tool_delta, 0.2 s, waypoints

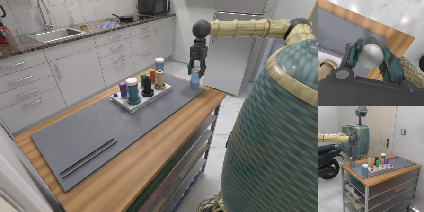R 206 431 899, 1 100 0, 80 -1 -59, 53. Base. Camera 546, -1 60 80, 100 2 0

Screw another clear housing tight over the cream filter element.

R491491455501500500491 B500500500
